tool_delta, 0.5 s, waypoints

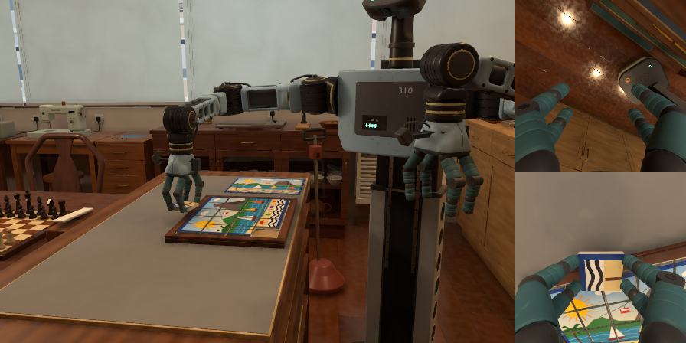R -200 336 1109, -1 100 1, 41 0 91, 50, tips 19 -32 130, 19 34 131, -19 34 131, -19 -32 131. L 302 217 711, 0 100 0, -36 0 93, 75, tips 19 46 130, 19 -46 131, -19 -46 131, -19 46 131. Base. Camera 397, 0 22 97, 100 2 0

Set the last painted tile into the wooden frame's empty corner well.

R361478499501498386485t500513498i500479495m500479495r500520495 L500500500501500500501t500500500i500500500m500500500r500500500 B500500500
